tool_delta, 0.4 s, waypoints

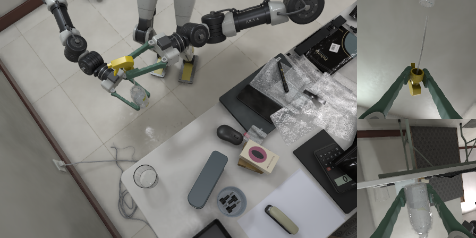R -211 960 406, 79 21 -58, 59 0 81, 49. L -205 709 405, -82 -14 -55, 56 0 -83, 25. Camera 985, -7 94 32, 100 7 0

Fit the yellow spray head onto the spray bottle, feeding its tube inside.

R500500500500500500497 L501494501500500500495
